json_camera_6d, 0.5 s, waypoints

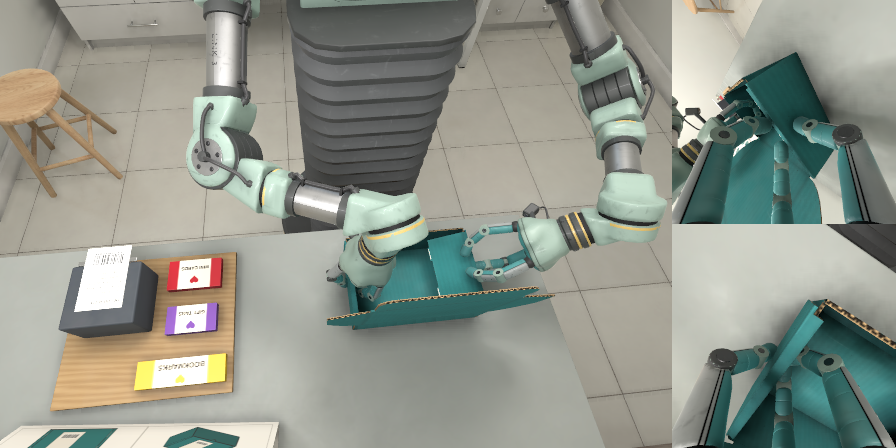R 34 110 701, -18 48 86, 98 -1 21, 3, tips 0 -17 145, 3 3 142, -6 3 140. L 252 71 673, -79 36 50, 61 31 73, 29, tips 0 21 146, 18 -14 147, -18 -14 147. Base. Camera 697, 1 -46 -89
{"right": {"position": [0.034, 0.110, 0.701], "rotation": [-0.105, -0.879, 0.465, 0.977, -0.005, 0.212], "gripper": 0.003, "thumb": [0.000, -0.017, 0.145], "index": [0.003, 0.003, 0.142], "middle": [-0.006, 0.003, 0.140]}, "left": {"position": [0.252, 0.071, 0.673], "rotation": [-0.106, -0.880, 0.463, 0.609, 0.310, 0.730], "gripper": 0.029, "thumb": [0.000, 0.021, 0.146], "index": [0.018, -0.014, 0.147], "middle": [-0.018, -0.014, 0.147]}, "base": [0.000, 0.000, 0.000]}

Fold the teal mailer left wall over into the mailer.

{"right": {"position": [0.034, 0.114, 0.709], "rotation": [-0.106, -0.883, 0.458, 0.977, -0.007, 0.212], "gripper": 0.025, "thumb": [0.000, 0.012, 0.127], "index": [-0.025, -0.015, 0.114], "middle": [0.020, -0.011, 0.118]}, "left": {"position": [0.246, 0.073, 0.674], "rotation": [-0.104, -0.883, 0.458, 0.878, 0.134, 0.458], "gripper": 0.026, "thumb": [0.000, 0.021, 0.148], "index": [0.020, -0.005, 0.146], "middle": [-0.020, -0.004, 0.146]}, "base": [0.000, 0.000, 0.000]}
